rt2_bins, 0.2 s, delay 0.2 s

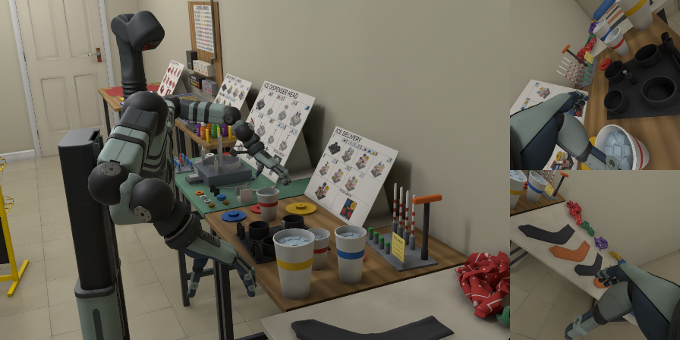R 214 -642 325, 0 0 -100, 100 0 0, 81, tips 13 -10 103, 18 89 104, 3 90 105, -11 90 102. L 444 360 150, 0 -1 -100, -78 63 -1, 81, tips 13 28 92, 18 -106 92, 3 -107 94, -11 -108 91. Base. Camera 186 -1502 813, 11 95 -31, 99 -13 -5

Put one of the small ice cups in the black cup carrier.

0 128 128 128 128 128 128 0 128 128 128 128 128 128 128 128 128 128 128 128 127 130 127 127 128 127 0 128 128 128 128 128 128 128 128 128 128 128 128 128 128 128
